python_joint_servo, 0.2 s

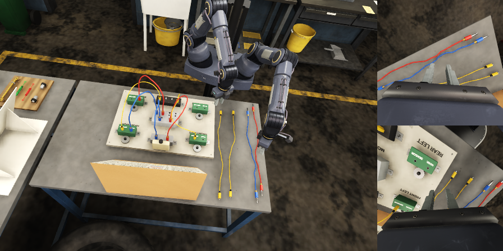R joints -52 48 -23 90 0 57 -12, 430 55 138, -1 -1 -100, -72 69 0, 28. L joints 3 53 -4 52 -26 71 -108, 645 331 128, 5 15 -99, 95 -33 0, 28. Torso joints 581. Base. Camera 1314 27 1108, -57 -7 -82, -27 96 10
right.servo_j([-0.910, 0.832, -0.401, 1.570, 0.007, 0.994, -0.208])
right.gripper.move(0.028)
left.servo_j([0.061, 0.928, -0.074, 0.899, -0.462, 1.237, -1.879])
left.gripper.move(0.028)
torso.move(0.581)
base.move(0.000, 0.000, 0.000)

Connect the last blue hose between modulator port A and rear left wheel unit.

right.servo_j([-0.909, 0.827, -0.401, 1.576, 0.007, 0.990, -0.210])
left.servo_j([0.057, 0.925, -0.075, 0.904, -0.463, 1.236, -1.875])
base.move(0.008, 0.024, -0.005)
